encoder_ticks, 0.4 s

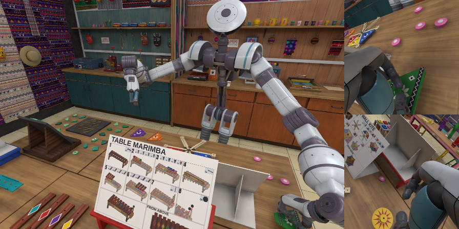R joints 61 48 -37 108 75 -80 -6, 664 -200 1156, 0 0 -100, 64 77 0, 16, tips 24 33 133, 26 83 135, 9 54 93. L joints 49 49 -27 43 79 -110 -136, 568 652 838, -1 1 -100, 47 88 0, 1, tips 24 -41 133, 27 -71 136, 9 -54 85. Torso joints 560. Base. Camera 1233 590 1536, -68 -60 -43, -66 75 1
2739,2594,1625,3274,2905,1134,1979,16,24,33,133,26,83,135,9,54,93,2609,2606,1744,2541,2945,801,502,1,24,-41,133,27,-71,136,9,-54,85,560,0,0,2048

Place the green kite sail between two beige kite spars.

2739,2592,1624,3271,2905,1134,1977,16,24,33,133,25,83,135,9,54,93,2414,2734,1868,2795,3130,888,802,0,25,-47,130,28,-64,133,9,-54,80,560,0,0,2048
